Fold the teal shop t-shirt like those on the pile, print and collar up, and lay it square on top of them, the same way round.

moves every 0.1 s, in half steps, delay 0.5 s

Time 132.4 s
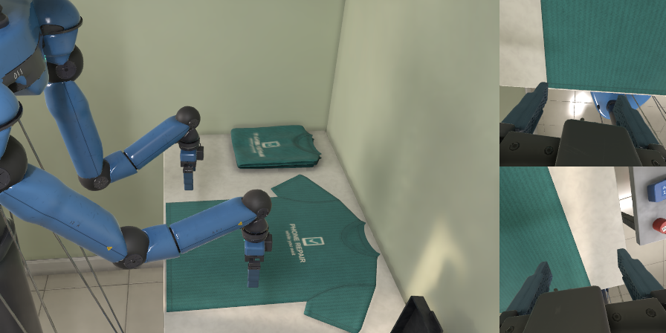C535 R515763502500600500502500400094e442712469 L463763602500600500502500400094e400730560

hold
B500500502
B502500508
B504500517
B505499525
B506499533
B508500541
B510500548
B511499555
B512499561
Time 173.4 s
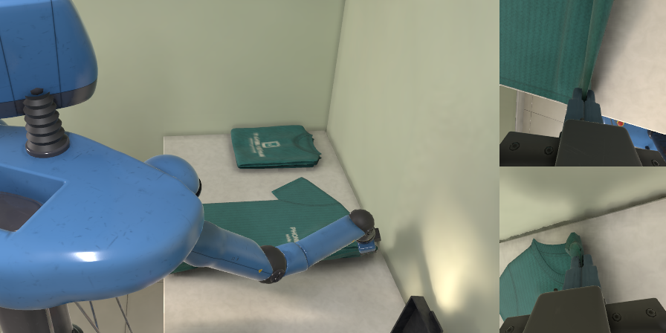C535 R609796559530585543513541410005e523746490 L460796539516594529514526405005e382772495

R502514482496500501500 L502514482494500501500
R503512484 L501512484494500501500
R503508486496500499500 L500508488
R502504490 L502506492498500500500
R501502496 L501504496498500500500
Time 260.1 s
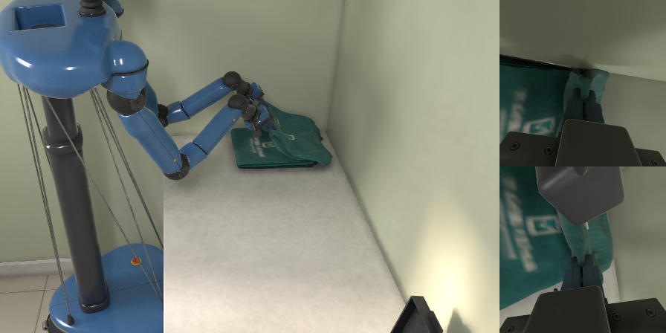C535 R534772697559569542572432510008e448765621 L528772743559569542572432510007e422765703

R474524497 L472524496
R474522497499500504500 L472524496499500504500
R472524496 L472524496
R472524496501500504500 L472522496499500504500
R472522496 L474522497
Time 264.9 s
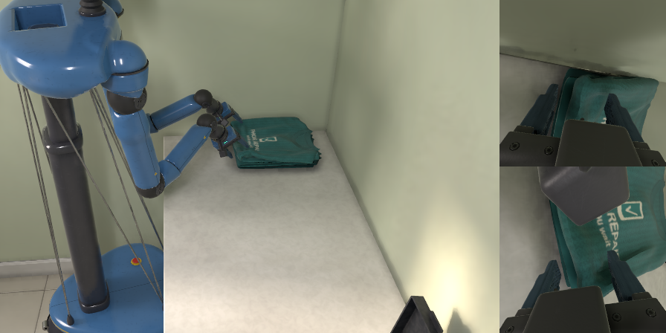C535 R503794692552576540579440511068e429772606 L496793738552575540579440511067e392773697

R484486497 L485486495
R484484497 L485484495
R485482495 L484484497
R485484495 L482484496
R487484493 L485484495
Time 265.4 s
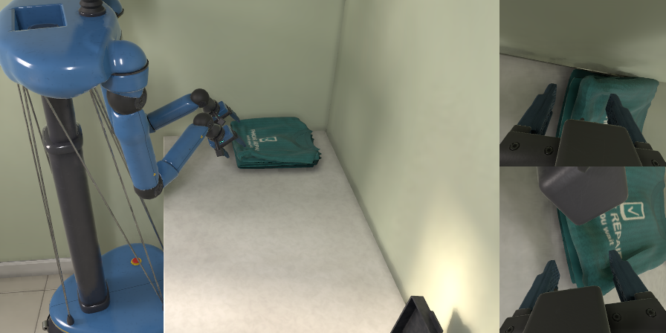C535 R499792692552576540579440511072e428772605 L493792738552576540579440511071e389773696

R489484492 L485484493
R490484488 L486484491
R491484484498502500500 L486484489498502502500
R492484480496504499500 L486484489
R492484478494504501500 L488484489
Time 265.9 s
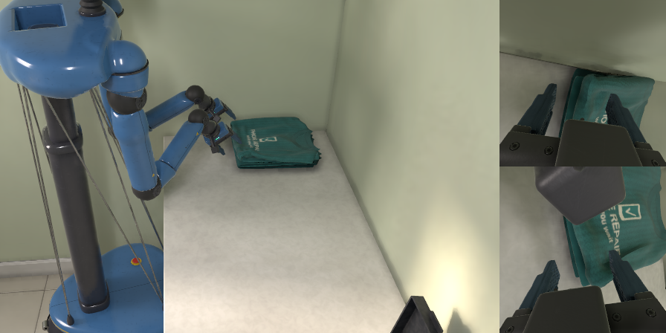C535 R495788691552576540579440511072e426773604 L488788737552576540579440511071e386773696

R493484476494504501500 L488484487498502500500
R495484473494504499500 L487484485
R494484468494504499500 L487484485498502502500
R495484466494504501500 L487484483496502501500
R497484465492506500500 L488484481496502499500
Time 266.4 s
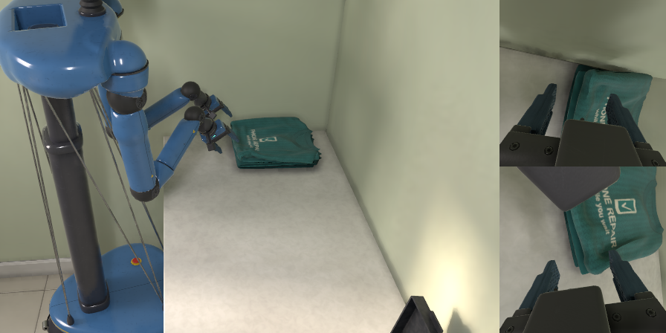C535 R493783686552577537579440511072e425773602 L484783734552576539580440511071e384773695

R499482463492506500500 L490484480496502499500
R499482463492506500500 L490484480496502501500
R501486464492506498500 L491486482496502501500
R502490472494506499500 L493488486
R502492480496504501500 L496492491498502500500
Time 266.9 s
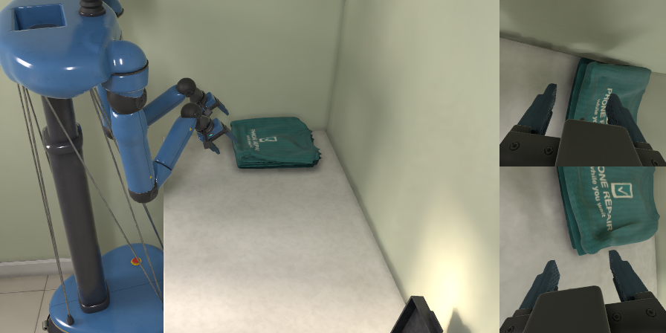C535 R491779677554578530580441511072e424773600 L481779729553577536580441511071e382773695

L499496496
R500500498498500500500
hold
hold
R498498500
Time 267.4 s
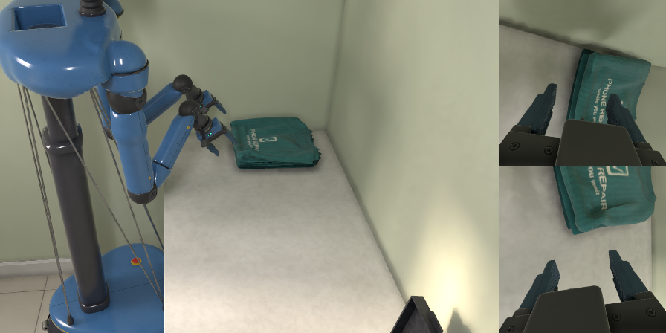C535 R491775669556580523580441511072e424773599 L479775725553578533580441512071e382773695

R498492500e500492500 L498492500e500492500
R500480500e500480500 L498480500e500480500
R500466500e500466500 L500468500e500466500
R500456500e502460502 L500458500e504460501
R500448500e503458507 L500448500e510460502
R500452500e503460505 L500452500e508460502
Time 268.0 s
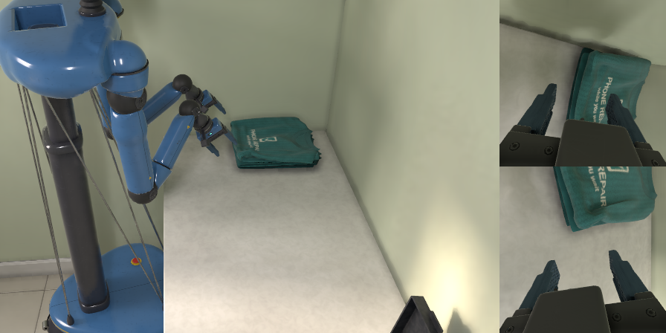C535 R491775668556580522580441512072e424773599 L479775725553578532580441511071e382773695

R500460500e500460500 L500460500e502460500
R500462500e500460498 L500462500e500460500
R500460500e500460500 L500460500e500460500
R500460500e500460500 L500460500e502460500
R500460500e500460500 L500460500e500460500
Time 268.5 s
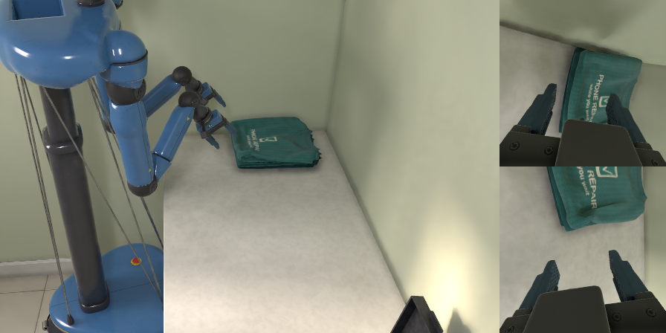C535 R491765668556580522580441512072e424765600 L478765725553578532580441511071e383765695

R500460500e500460500 L500460500e500460500
R500460500e500460500 L500460500e500460500
R500460500e498460498 L500460500e500460500
R500460500e498460498 L500460500e500460500
R500466500e497460495 L498466500e496460499
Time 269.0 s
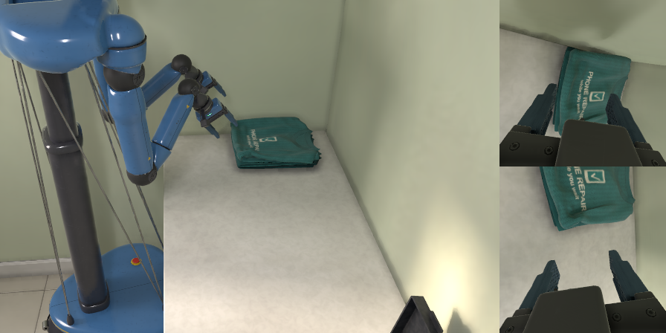C535 R491753668556580522580441512072e424751600 L478753725553578532580441511071e383752695

R500478500e495466493 L498480500e492466498
L500492500
hold
hold
R500498500
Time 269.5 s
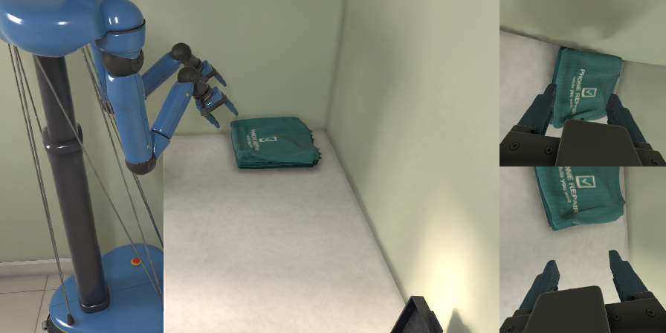C535 R492743668556580522580441512072e424742600 L479743725553578532580441511071e383743695

hold
R500500500500500500497
R503504505
R511508508500500502500
R519514516501500504489
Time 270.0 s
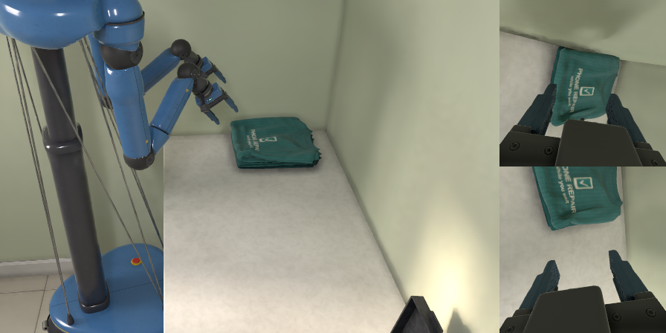C535 R492740668556580522580441512072e424738599 L478740725553578532580441511071e382739695

R526522522501500504478
R531530527501498504500
R537534530501498506488
R538536532500498508500
R538538532501500506489
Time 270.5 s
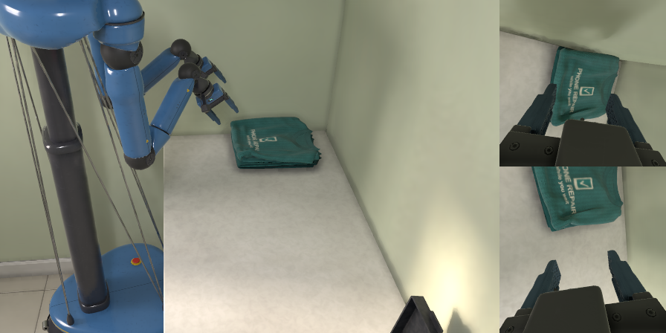C535 R493742670555581522581442512062e425738601 L478740725553578532580441511071e382739695

R536538532503500507500
R535538530503498507492
R535538528501498506500
R531538527500500508494
R529538526501500506500
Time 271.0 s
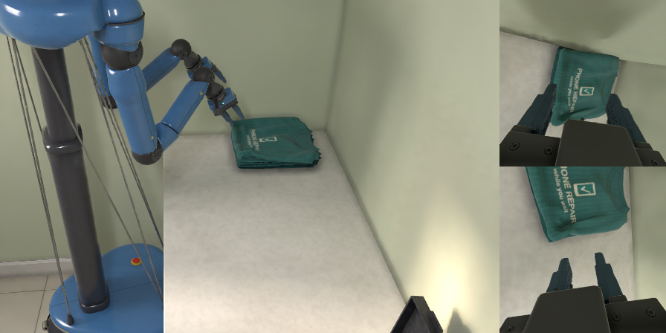C535 R503751678549584523584447512028e431737608 L478740725553578532580441511071e382739695

R528538524501498506500
R526538522501498506500
R525538519501500506500
R525538519501500506500
R525538519501500506492
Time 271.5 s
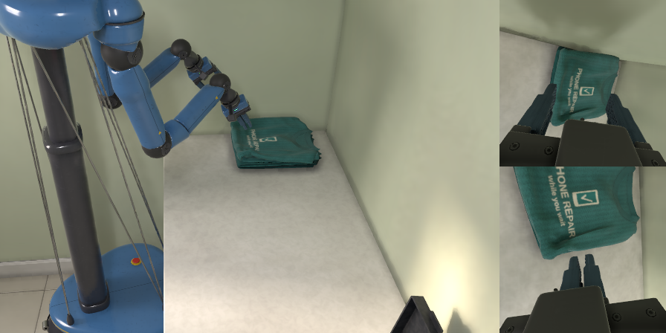C535 R511761685544587524587452512008e437735613 L478740725553578532580441511071e382739695

R523540519500500508500
R521542517500498508500
R519540516503498507500
R518538514501500506500
R513534509
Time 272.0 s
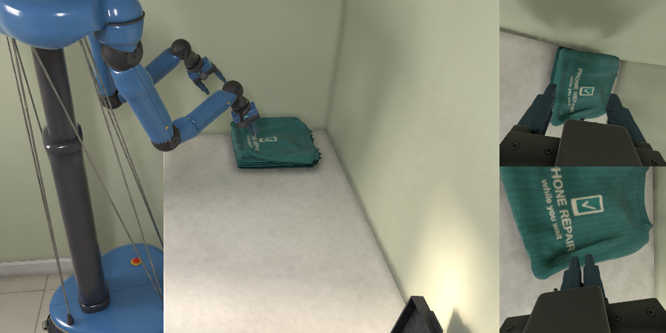C535 R519772691538589525590458513008e443732619 L478740725553578532580441511071e382739695

R505528503502500502500
R500524500
R495522495
R489520492
R488516489
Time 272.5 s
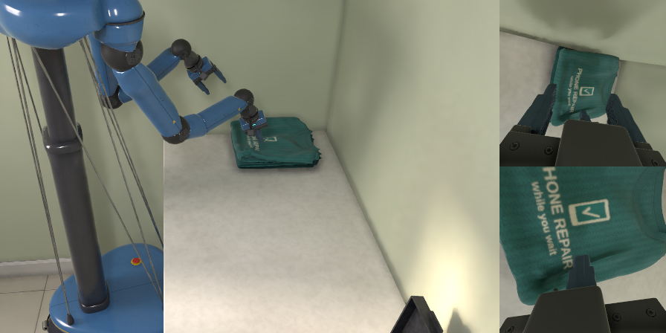C535 R525785697531592525593465513000e451727625 L479740725553578532580441511071e382739695

R488510489
R486506487
R484504487
R483502484
R479502481
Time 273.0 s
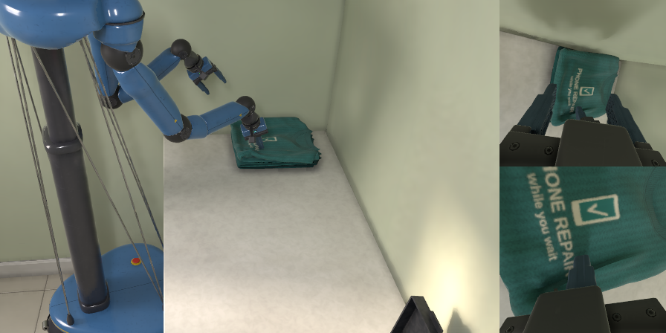C535 R525791696530592526593466513000e451728624 L479740725553578532580441511071e382739695

R479502481
R479502481
R479502481
R481502482
R481504482
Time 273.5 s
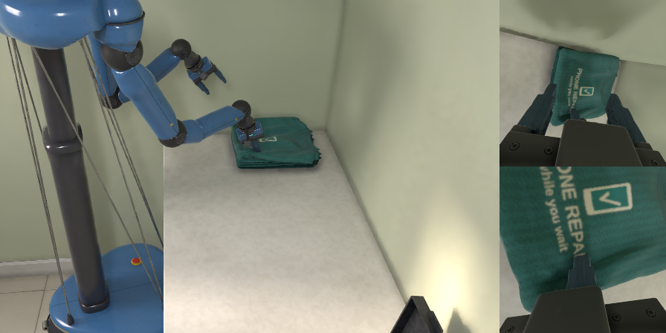C535 R520793692531592526593465513000e446731619 L479740725553578532580441511071e382739695

R481504482
R479504481
R479502483
R479504483
R481502482
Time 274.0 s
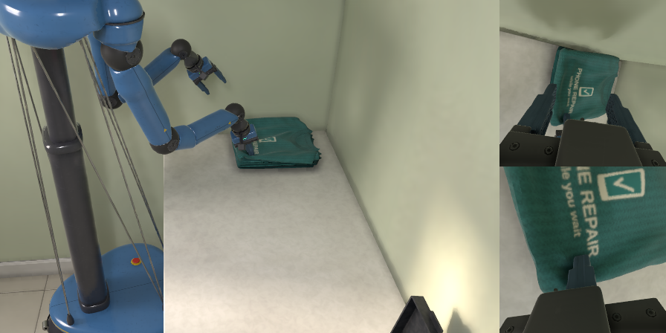C535 R515793686531592526593465513000e440734614 L479740725553578532580441511071e382739695

R480500480
R478496479
R478490479500500498500
R478484479499500496500
R478482479499500496500
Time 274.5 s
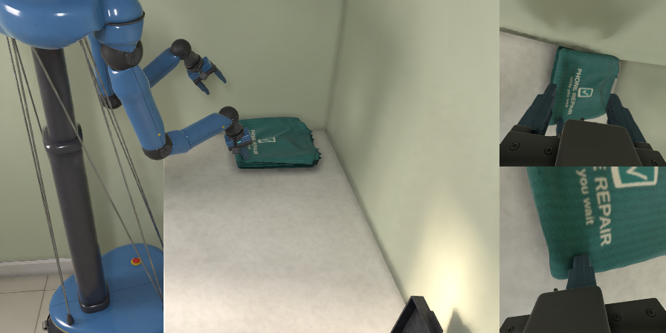C535 R510794682531592526593465513000e436736610 L478740725553578532580441511071e382739695

R479480483501500496500
R482478486501500496510
R486472489499500494508
R486466489500500492515
R487460491500500492500
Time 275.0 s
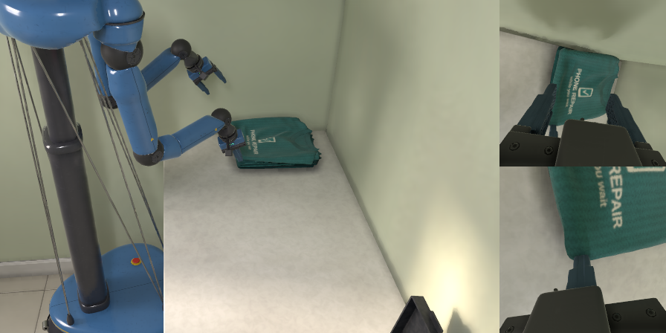C535 R503792676532591525592464513000e428738602 L479740725553578532580441511071e382739695

R487458491500502492525
R487456493500502492500
R489454494498500491521
R491452494498500491500
R491454494500502492507
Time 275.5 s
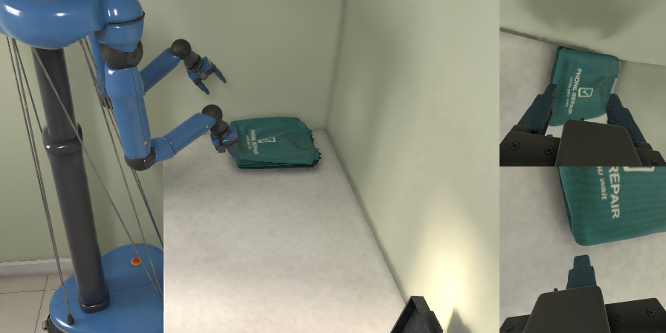C535 R499785673537589526590459513000e424738598 L479740725553578532580441511071e382739695

R491456496499502494500
R493456496499500494507
R493454496499500494500
R493456496499502494507
R495454497499502494500
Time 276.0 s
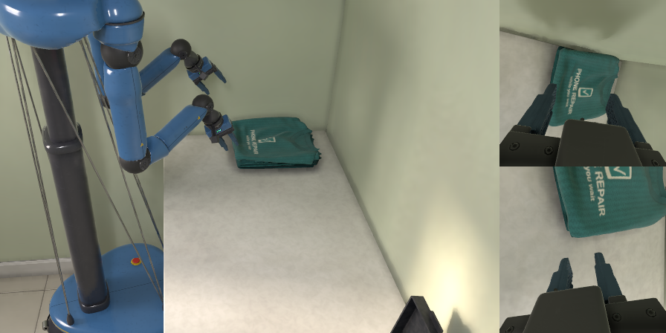C535 R496771670545586525586451512040e421739594 L478740725553578532580441511071e382739695

R495454497499500496506
R495454497499500496500
R495454497499502496506
R494456499499502496500
R496458499499500496504
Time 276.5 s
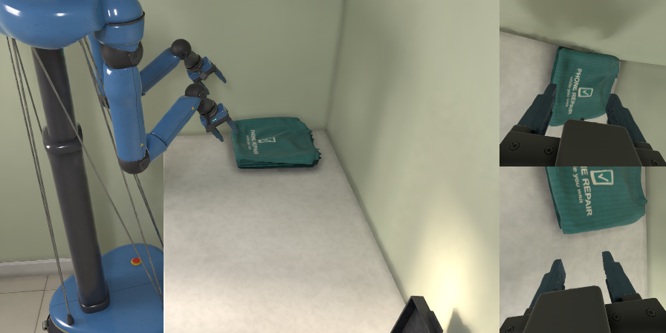C535 R493760669550583524584446512055e421739594 L478740725553578532580441511071e382739695

R498464500
R498470500500500498500
R500478500
R500486500
hold
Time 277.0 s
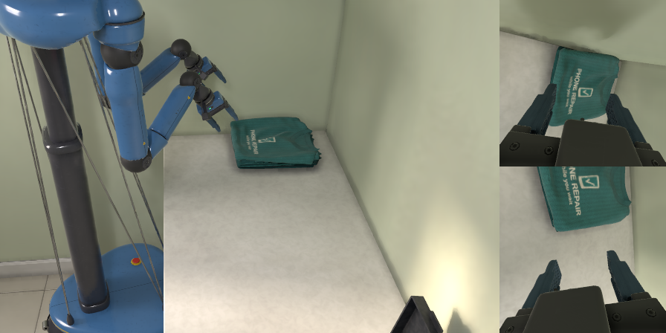C535 R492746668554581523581442511071e423738597 L478740725553578532580441511071e382739695

hold
hold
hold
hold
hold
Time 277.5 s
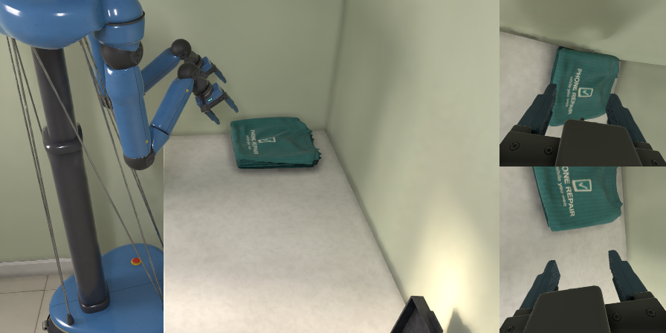C535 R492740668555580523580441512071e424738599 L478740725553578532580441511071e382739695

hold
hold
hold
hold
hold
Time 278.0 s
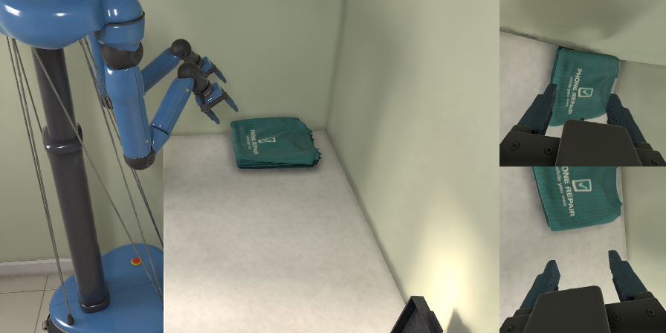C535 R492740668555580523580441512071e424738599 L478740725553578532580441511071e382739695

hold
hold
hold
hold
hold
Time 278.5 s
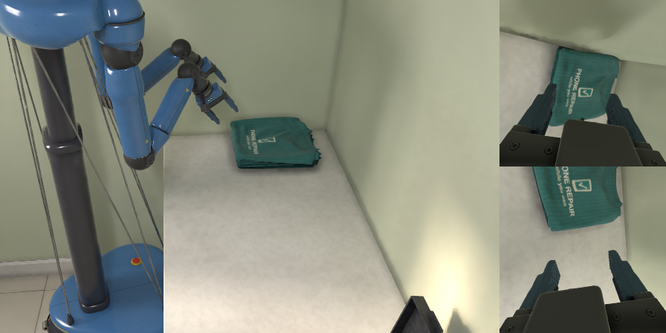C535 R492740668555580523580441512071e424738599 L478740725553578532580441511071e382739695

done
